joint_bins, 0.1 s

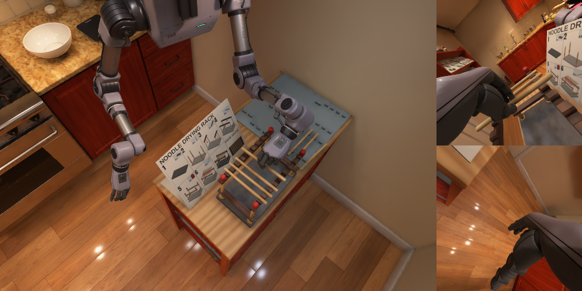R joints -17 23 97 -5 -69 0, 300 -495 46, -40 -46 -79, 91 -8 -41, 96, tips 15 -12 123, 26 105 124, 5 106 125, -16 106 122, -40 102 103. L joints 32 -7 85 45 -90 -59, 595 51 257, 12 -31 -94, -27 90 -34, 6, tips 15 -36 124, 21 -58 125, 5 -57 125, -12 -43 55, -28 -40 51. Torso joints 692. Base. Camera 933 -335 1204, -44 25 -86, 48 88 0

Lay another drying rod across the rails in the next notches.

128 128 128 128 128 128 255 128 128 128 128 128 128 128 128 128 128 128 128 128 128 128 128 128 125 128 130 126 0 128 128 128 128 128 128 128 128 129 128 128 128 128 127 128 128 128 128 128
